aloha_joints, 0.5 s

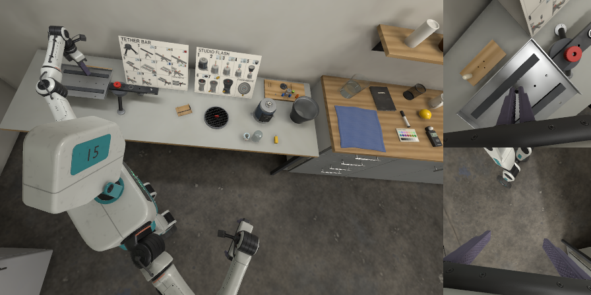R joints 119 90 -99 117 -81 107 -87, 329 -430 253, 0 0 -100, 90 43 0, 128. L joints 78 89 -68 35 81 -96 138, 236 804 182, 0 0 -100, 21 -98 0, 8. Torso joints 388. Base. Camera 234 -269 1218, 31 20 -93, 77 -63 12
[1.358, 1.547, -1.179, 0.612, 1.421, -1.672, 2.411, 0.06, 2.077, 1.571, -1.734, 2.050, -1.408, 1.872, -1.510, 1.00, 0.388, 0.000, 0.000, 0.000]

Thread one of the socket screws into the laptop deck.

[1.262, 1.728, -1.350, 0.731, 1.661, -1.548, 2.722, 0.00, 2.077, 1.571, -1.734, 2.050, -1.408, 1.872, -1.510, 1.00, 0.388, 0.000, 0.000, 0.000]
